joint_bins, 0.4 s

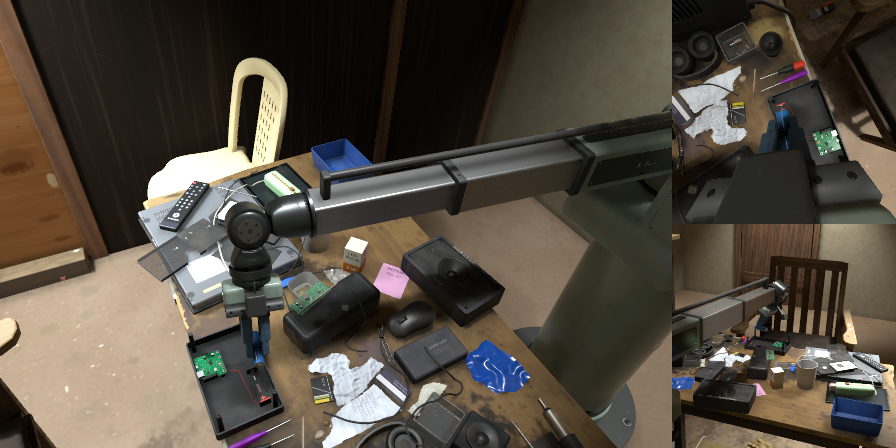R joints -82 89 235 233 27 -85 -90, 97 988 784, -43 14 -89, 19 98 6, 17. Camera -369 1113 1514, 64 -36 -68, -45 -89 5

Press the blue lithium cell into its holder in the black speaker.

131 120 142 142 155 108 102 22
